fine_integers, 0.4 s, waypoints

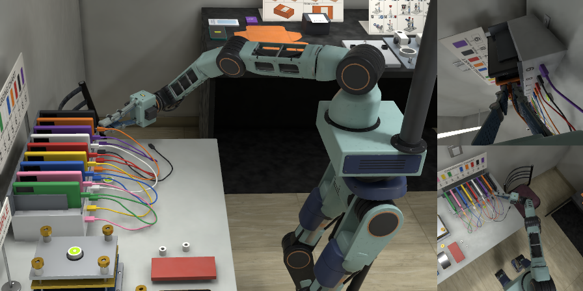R 713 -182 123, 69 72 1, 1 0 -100, 12. Base. Camera 516 1396 1041, -8 -84 -53, -100 7 4
71290,-18183,12304,-14803,5907,-6003,1208,0,0,0

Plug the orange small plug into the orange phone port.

71676,-17844,12268,-14789,5944,-6036,696,0,12,1
